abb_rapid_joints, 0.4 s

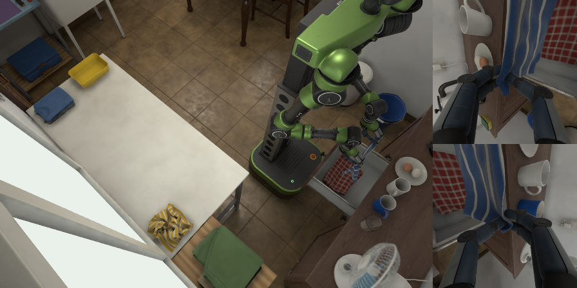R joints -33 -25 122 -1 -91 30, 374 -90 347, 71 6 -71, 71 0 71, 0, tips 0 -5 141, 12 7 145, -12 8 145. L joints -31 -26 122 1 -90 27, 373 91 345, 70 -9 -70, -71 0 -71, 0, tips 0 7 142, 12 -8 145, -12 -7 144. Torso joints 742. Base. Camera 241 -973 1827, -31 29 -91, 73 68 -3
T_ROB_R: MoveAbsJ [-32.6,-25.0,121.7,-0.7,-91.3,30.3], vmax, fine, tool0;
T_ROB_R: g_MoveTo 0.0;
T_ROB_R: Set_thumb [0.0,-5.3,141.3];
T_ROB_R: Set_index [11.5,7.4,144.7];
T_ROB_R: Set_middle [-11.5,8.4,145.3];
T_ROB_L: MoveAbsJ [-30.8,-25.8,122.0,0.7,-90.0,27.5], vmax, fine, tool0;
T_ROB_L: g_MoveTo 0.0;
T_ROB_L: Set_thumb [0.0,6.8,141.8];
T_ROB_L: Set_index [11.5,-7.8,144.7];
T_ROB_L: Set_middle [-11.5,-6.7,144.2];
Set_torso [741.7];
Set_base [0.0,0.0,0.0];

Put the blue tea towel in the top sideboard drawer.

T_ROB_R: MoveAbsJ [-32.5,-25.0,121.6,-0.7,-91.1,30.1], vmax, fine, tool0;
T_ROB_R: Set_thumb [0.0,11.0,132.5];
T_ROB_R: Set_index [11.5,-6.9,137.9];
T_ROB_R: Set_middle [-11.5,-8.7,137.1];
T_ROB_L: MoveAbsJ [-30.7,-25.9,121.7,0.7,-89.7,27.4], vmax, fine, tool0;
T_ROB_L: g_MoveTo 0.3;
T_ROB_L: Set_thumb [0.0,-9.7,132.5];
T_ROB_L: Set_index [11.5,6.3,137.7];
T_ROB_L: Set_middle [-11.5,7.1,138.0];
Set_torso [698.2];
Set_base [0.1,0.0,0.0];
